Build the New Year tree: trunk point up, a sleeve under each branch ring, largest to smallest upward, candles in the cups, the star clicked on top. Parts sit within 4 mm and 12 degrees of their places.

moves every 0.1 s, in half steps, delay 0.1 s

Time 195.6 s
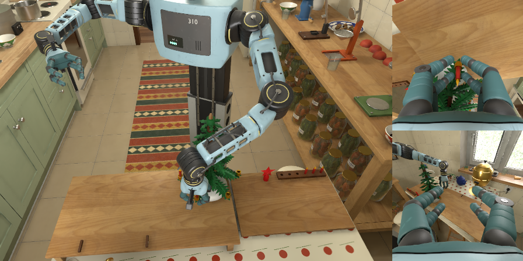C543 R391622453561521424422500437050t519467631i519533631m481533631r481467631e387600565 L497700381503598518402500519009t519512632i519487631m481487631r481515631e557623411

Lt500494500i500506500m500506500r500495500
Lt500495500i500506500m500501500r500500499
Lt500496497i500506497m500508496r500493497
Lt500488492i500519489m500522488r500479489
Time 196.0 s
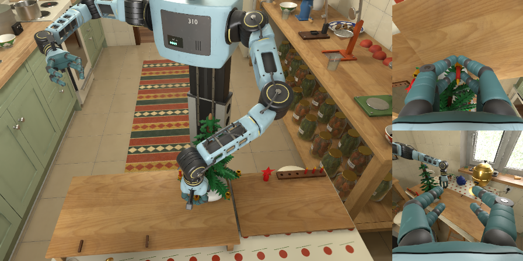C543 R391622453561521424422500437050t519467631i519533631m481533631r481467631e387600565 L497700381503598518402500519000t519506632i519493632m481489632r481513632e557623411

Lt500493495i500512493m500515493r500486494
Lt500499499i500502498m500505498r500495498
Li500501499
Lt500499500
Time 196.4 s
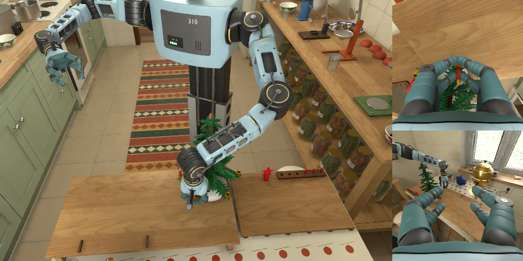C543 R391622453561521424422500437050t519467631i519533631m481533631r481467631e387600565 L497700381503598518402500519000t519506630i519493630m481491631r481512631e557623411

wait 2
L502500501
L502504496
L499506493
L499510493
